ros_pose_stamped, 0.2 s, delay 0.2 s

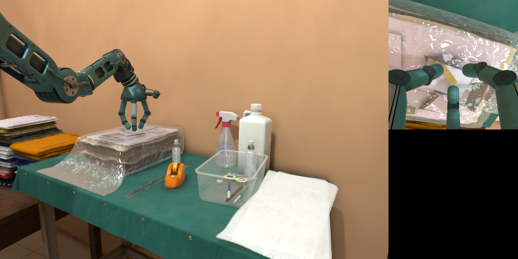R 661 113 148, -2 1 -100, -96 27 2, 32, tips 0 -25 152, 21 12 153, -21 12 152. Camera -76 -643 351, 81 54 -21, 55 -83 0
pose: {position: {x: 0.6612, y: 0.1128, z: 0.1480}, orientation: {x: 0.604, y: -0.797, z: -0.009, w: 0.003}}
gripper: {position: 0.0318}
thumb: {thumb_x: 0.0000, thumb_y: -0.0246, thumb_z: 0.1523}
index: {index_x: 0.0206, index_y: 0.0119, index_z: 0.1525}
middle: {middle_x: -0.0210, middle_y: 0.0121, middle_z: 0.1523}

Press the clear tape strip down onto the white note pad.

pose: {position: {x: 0.6639, y: 0.1115, z: 0.1407}, orientation: {x: 0.620, y: -0.785, z: -0.017, w: 0.003}}
gripper: {position: 0.0338}
thumb: {thumb_x: 0.0000, thumb_y: -0.0254, thumb_z: 0.1527}
index: {index_x: 0.0215, index_y: 0.0124, index_z: 0.1530}
middle: {middle_x: -0.0219, middle_y: 0.0126, middle_z: 0.1528}
